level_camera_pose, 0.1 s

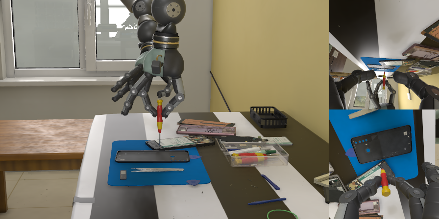R -10 253 1095, -8 100 3, -99 -8 12, 5, tips 0 -12 144, 23 78 145, 0 11 146, -23 78 145. L -35 266 1324, 4 70 -71, 100 0 6, 29, tips 0 25 129, 23 -102 129, 0 -22 131, -23 -103 129. Base. Camera 1051, 0 22 97, 100 0 0
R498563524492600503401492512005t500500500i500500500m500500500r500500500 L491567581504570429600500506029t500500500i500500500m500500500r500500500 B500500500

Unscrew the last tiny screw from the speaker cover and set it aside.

R498564524492600498408492462000t500518491i500500499m500471484 L491566581504570429600500506029t500501500r500501501
